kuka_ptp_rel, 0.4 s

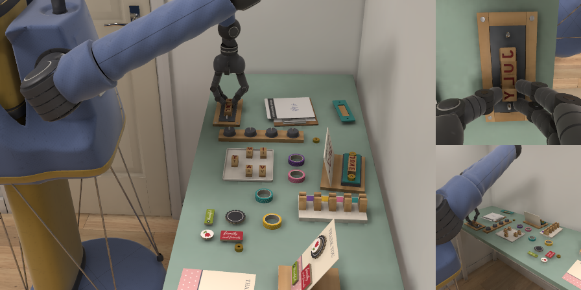R joints 117 -5 -107 109 -63 20 34, 528 249 45, -2 -1 -100, -99 16 2, 16, tips 0 -20 177, 15 20 178, -15 19 178. Torso joints 525. Base. Camera 575 -1553 985, -5 84 -53, 100 3 -4

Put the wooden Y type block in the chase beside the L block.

PTP_REL {A1 -0.38, A2 -0.12, A3 -0.25, A4 -0.01, A5 0.11, A6 -0.44, A7 0.02}
GRIP(1.7)
